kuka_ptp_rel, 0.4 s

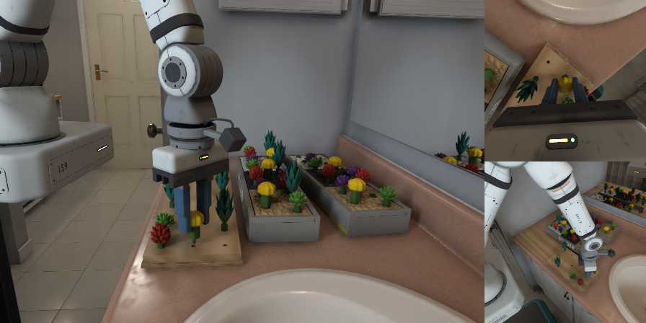R joints 22 34 123 1 23 12, 462 -164 65, 0 0 -100, -57 -82 0, 28. Torso joints 554. Base. Camera 577 -630 302, -8 96 -28, 100 9 2

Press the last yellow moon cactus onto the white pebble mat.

PTP_REL {A1 -3.86, A2 -8.75, A3 -2.55, A4 -0.05, A5 11.36, A6 6.65}
GRIP(0.0)
